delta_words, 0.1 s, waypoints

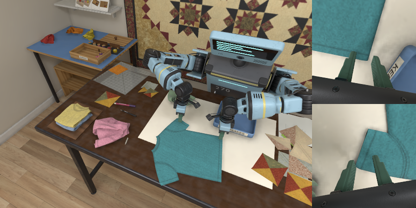R 135 862 820, 0 100 0, -26 0 -97, 34. L 339 864 694, 0 100 0, 26 0 97, 31. Base. Camera 900, -1 68 74, 100 1 0

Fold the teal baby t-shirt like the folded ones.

R down 3 L down 3 cw 1 B500500500
